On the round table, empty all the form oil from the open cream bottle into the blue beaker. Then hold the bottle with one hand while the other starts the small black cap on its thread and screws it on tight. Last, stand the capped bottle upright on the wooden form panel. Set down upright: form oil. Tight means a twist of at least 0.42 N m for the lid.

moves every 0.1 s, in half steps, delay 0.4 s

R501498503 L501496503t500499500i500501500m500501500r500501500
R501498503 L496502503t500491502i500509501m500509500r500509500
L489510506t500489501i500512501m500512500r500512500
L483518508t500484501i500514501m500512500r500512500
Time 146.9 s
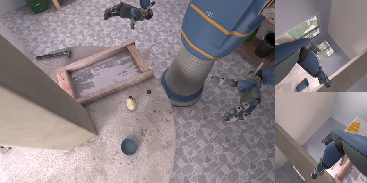C565 R466665460471483406412466533154t526483696i537667699m507668700r478668694e494623585 L592650316401487496494520598154t526517696i537333699m507332700r478331694e710592312

L482520509t500488500i500512500m500512500r500512500
L482520509501502498500t500488500i500511500m500512500r500512500
L482518509t500489500i500511500m500512500r500512500
L482518509t500495500i500504500m500510500r500505500
L483516508t500496500i500504500m500505500r500505500e517548501
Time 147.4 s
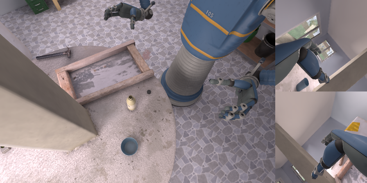C565 R466665460471483406412466533154t526483696i537667699m507668700r478668694e494623585 L589652316401487496493520598129t527502698i537348700m507346700r478345694e713597311

L485518508502500496500i500501500m499500500r500504500e499536497
L480522510i500502500m500501500r500503500e458508481
Re498502495 L470530512501502494500t500493500i500504500m500503500r500502500e421494470
L462536515501504494500t500483500i500509500m500507500e396484463
L456538515503504493500t500496500i500502500m500501500e388486465
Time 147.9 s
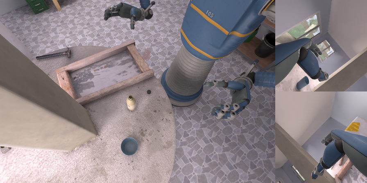C565 R466665460471483406412466533154t526483696i537667699m507668700r478668694e494623585 L585657317401487496494519598104t527490698i537360700m507361700r478359694e719611313

L449554518504506491500t499506500i500497500
L437564521505506489500
L424576526506508487500i500498500
L414584528507508486500e371530484
Re496498494 L412584527507508485500e384536494
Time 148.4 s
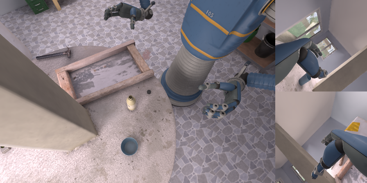C565 R466665460471483406412466533154t526483696i537667699m507668700r478668694e494623585 L578665320400492498496518598089t527480698i537366700m507364700r478361694e705611307

L415584526508508484500
L417584527506508483500
R504496502 L417584527506508483500
L415584526506506483500
L416586525507506481500
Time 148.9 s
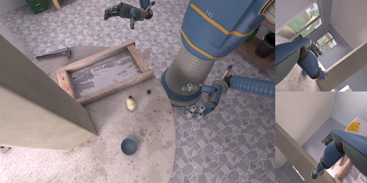C565 R466665460471483406412466533154t526483696i537667699m507668700r478668694e494623585 L560683325400499503503514599100t526488698i537362700m507363700r478361694e677617303

L416584525507506481500
L416586525507508481500
L417586523506508483500
L418586519506506483500
L421588518506506483500
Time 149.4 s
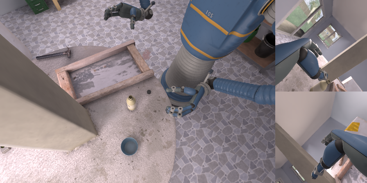C565 R466665460471483406412466533154t526483696i537667699m507668700r478668694e494623585 L542701331401508508509509599100t526488698i537362700m507363700r478361694e653625305

L425590518505504485500
L431588514503502488500
L445580510
L458564505
L476544500
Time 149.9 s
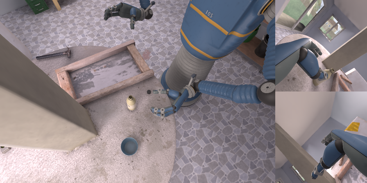C565 R466665460471483406412466533154t526483696i537667699m507668700r478668694e494623585 L521724337403518515516502599100t526488698i537362700m507363700r478361694e635633311

L487524499
hold
hold
L504496497499500497500
L504496497
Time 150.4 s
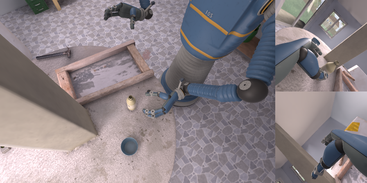C565 R465665460471483406412466533154t526483696i537667699m507668700r478668694e494623585 L510740340404520517517500599100t526488698i537362700m507363700r478361694e623645319

hold
hold
hold
L505494498
hold
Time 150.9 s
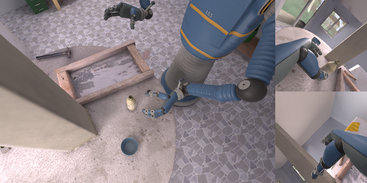C565 R466665460471483406412466533154t526483696i537667699m507668700r478668694e494623585 L510741340404522516517500599100t526488698i537362700m507363700r478361694e622645320

L505494498
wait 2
L490500502t501496500i500504500m500505500r500505500
L473502505r500506500
L441508512t501493500m500502500r500506500
L415514516t500498500i500502500m500503500
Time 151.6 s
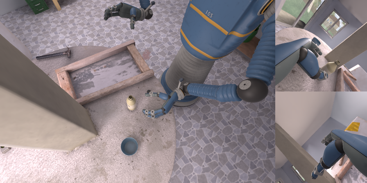C565 R466665460471483406412466533154t526483696i537667699m507668700r478668694e494623585 L510740339404523516517500599100t526488698i537362700m507363700r478361694e623644319

L399518522t500496500i500505500m500505500r500505500
L400518520t500496500
L423514515i500505500m500504500
L449510509t500496500i500505500m500505500r500505500
L474502503t500496500i500505500m500505500r500505500
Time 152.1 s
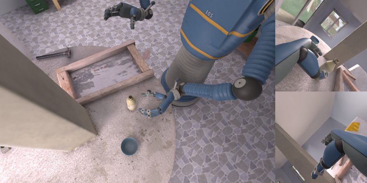C565 R466665460471483406412466533154t526483696i537667699m507668700r478668694e494623585 L501742341404522517517500599090t527483698i537366700m507367700r478368694e617647323

L488500503t500496500i500505500m500505500r500505500
L496498500t500496500i500505500m500505500r500505500
Lt500496500i500506500m500505500r500505500e500508504
Lt500496500i500506500m500505500r500505500
Lt500496500i500506500m500505500r500505500
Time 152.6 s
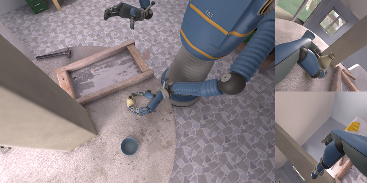C565 R466665460471483406412466533154t526483696i537667699m507668700r478668694e494623585 L485745344404522517517500599077t527477698i537374700m507375700r478375694e608651332

Lt500495500i500506500m500505500r500505500
Lt500496499i500503499m500501499r500506500
L502498501t501485497i500508498m500503498
Lt501474495i500513497m500506498r500502500
Lt502471494i500515497m500508498r500504499
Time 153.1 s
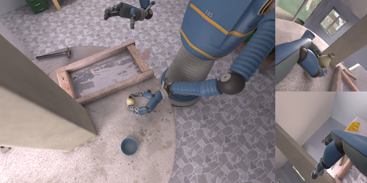C565 R466665460471483406412466533154t526483696i537667699m507668700r478668694e494623585 L484746344404522516517500599064t527472698i537382700m507382700r478382694e608652332

Lt501471495i500517497m500509499
Lr500505499
L505496498m500509498r500504499
L508488493t500472494
L513476482
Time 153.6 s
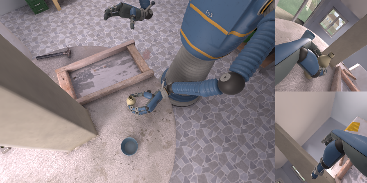C565 R466665460471483406412466533154t526483696i537667699m507668700r478668694e494623585 L483746344404522516517500599059t528469697i537385699m507384699r478387694e608652332

L523452460
L532432440498500499500
L544422419494496493500
L550424406488494488500
L554438395483490483500
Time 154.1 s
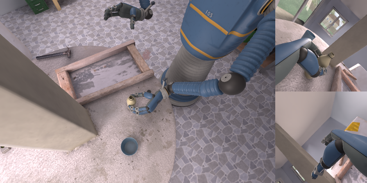C565 R465665460471483406412466533154t526483696i537667699m507668700r478668694e494623585 L484745343404523516516500599058t527469698i537386700m507385699r478388693e609651331

L554454388481488480500
L556472385480484477500
L554480384478484476500
L549488381478484476500
L543492379475484477500
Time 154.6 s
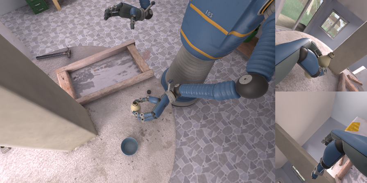C565 R466665460471483406412466533154t526483696i537667699m507668700r478668694e494623585 L493731326405530511513505599058t527469698i537386700m507385700r478388693e618634320

L536498376477482478500e504484497
L532502376476482476500e495492502
L524504372478480476500
L519506374477482474500
L515510377478482476500
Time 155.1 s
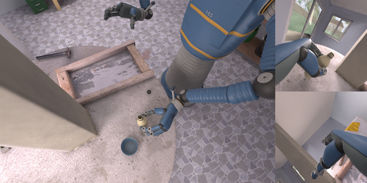C565 R466665460471483406412466533154t526483696i537667699m507668700r478668694e494623585 L504729300412547494504519598058t527469698i537386700m507385700r478388693e624622315

L512512380478482476500
L511512391482486481500
L508510407488490488500
L507504433493494492500
L505500456
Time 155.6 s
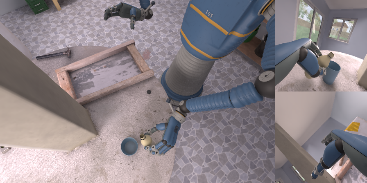C565 R466665460471483406412466533154t526483696i537667699m507668700r478668694e494623585 L510732271423559476497535594058t527469698i537386700m507385700r478388693e623620315

L505496480496496498500
hold
L502496501
hold
Lt499472494
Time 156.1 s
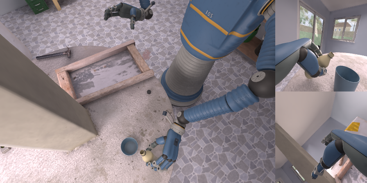C565 R466665460471483406412466533154t526483696i537667699m507668700r478668694e494623585 L511736251431564467495542591058t527469698i537386700m507385700r478389693e621623317

hold
hold
L503494504
hold
hold
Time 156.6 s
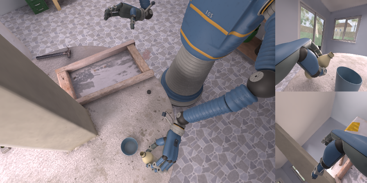C565 R466665460471483406412466533154t526483696i537667699m507668700r478668694e494623585 L511736250431564465494543590058t527469698i537386700m507385700r478389693e620624317

hold
L497494505498500495500
L492494507493500490500
L482492514489500482500
L475492517484498473500
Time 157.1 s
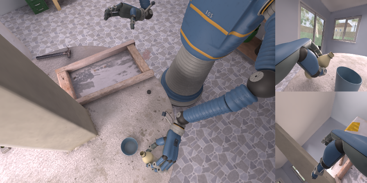C565 R466665460471483406412466533154t526483696i537667699m507668700r478668694e494623585 L512736250431564465494543590058t527469698i537386700m507385700r478388693e620624317

L470490521481498465500
L471488520478498461500
L476486518477498460500
L481484513477500460500
L485486513478500463500
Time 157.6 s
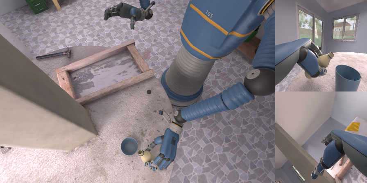C565 R466665460471483406412466533154t526483696i537667699m507668700r478668694e494623585 L509736251437568462498548588058t527469698i537386700m507385700r478388693e615622320

L489484508478500466500
L492484507481500469500
L494484504484500473500
L496486505487500476500
L497490505488500479500
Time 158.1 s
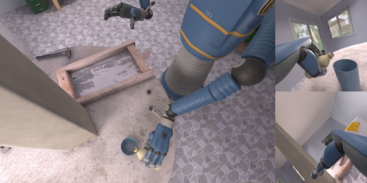C565 R466665460471483406412466534154t526483696i537667699m507668700r478668694e494623585 L505735254459576449513560579058t527469698i537386700m507385700r478389693e603619329

L498490504489500482500
L498490504490500484500t502469493i500518496m501510497
L498490504490500484500
L497490505490500484500
L497490505490500484500
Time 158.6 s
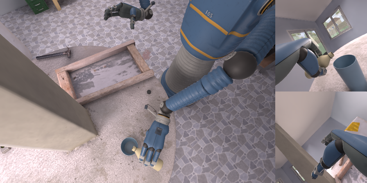C565 R466665460471483406412466534154t526483696i537667699m507668700r478668694e494623585 L503733255473576441525565572058t527469698i537386700m507385700r478389693e596617335

L498490504490500484500
L498490504490500484500
L498488504490500484500
L497488505490500484500
L496488505490500484500
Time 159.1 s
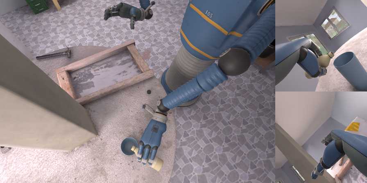C565 R466665460471483406412466533154t526483696i537667699m507668700r478668694e494623585 L503731255483574435534566567058t528469698i537386700m507385700r478389693e592617339

L496488505490500484500
L496488503492500485500
L496488505492500485500
L495488506492500485500
L495486506490500484500
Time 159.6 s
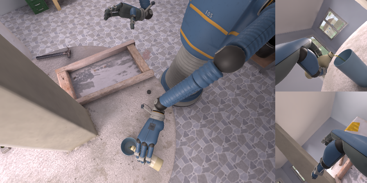C565 R466665460471483406412466533154t526483696i537667699m507668700r478668694e494623585 L502730256492570429543567561058t528469698i537386700m507385699r478389693e589618343

L495486506490500484500
L494488508490500484500
L492488507490500484500
L492488507488500483500
L492488507489502482500
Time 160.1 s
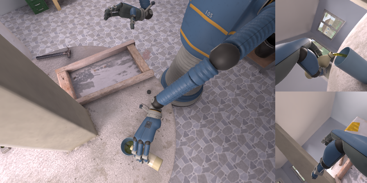C565 R466665460471483406412466533154t526483696i537667699m507668700r478668694e494623585 L501728256501566425550565557058t528469698i537386700m507385699r478389693e586619346

L491488509487502481500
L492488507487500481500
L489488510488500479500
L487486509488500479500
L487488509486500478500
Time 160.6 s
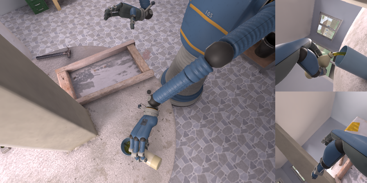C565 R466665460471483406412466533154t526483696i537667699m507668700r478668694e494623585 L499726257508559420558563552057t528469698i537386700m507385699r478389693e582621351

L488490512486502478500
L488490512486502478500
L489488510486502478500
L489490510487500481500
L492492507490500484500
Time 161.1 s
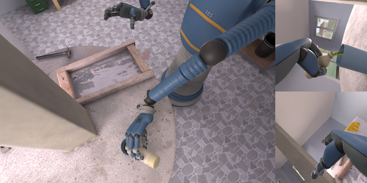C565 R466665460471483406412466533154t526483696i537667699m507668700r478668694e494623585 L496723259518548414569556546057t528469698i537386700m507385699r478389693e579626356

L494492508492500489500
L497494505494502493500
L502494501497502496500
hold
hold
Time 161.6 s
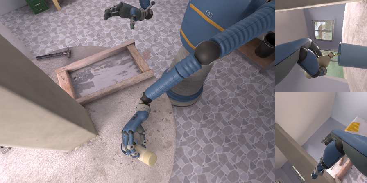C565 R466665460471483406412466533154t526483696i537667699m507668700r478668694e494623585 L493721261525537410577549541057t528469698i537386700m507385699r478389693e577632362

hold
hold
hold
hold
hold
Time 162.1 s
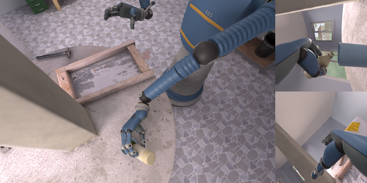C565 R466665460471483406412466533154t526483696i537667699m507668700r478668694e494623585 L492720261526533409579547539057t528469698i537386700m507385699r478389693e577633363

hold
hold
hold
hold
hold
